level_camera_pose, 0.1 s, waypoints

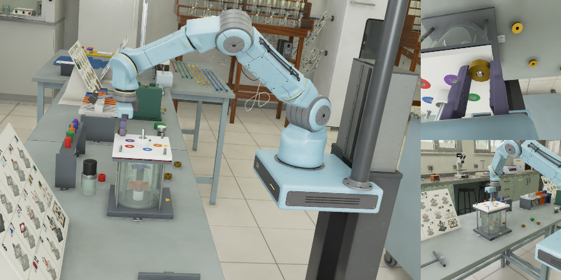R -213 440 1436, 0 100 -1, -22 1 98, 25. Base. Camera 1421, 4 29 96, 99 -12 0
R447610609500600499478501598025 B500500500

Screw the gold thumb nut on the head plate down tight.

R447610609500600499494501600017 B500501500
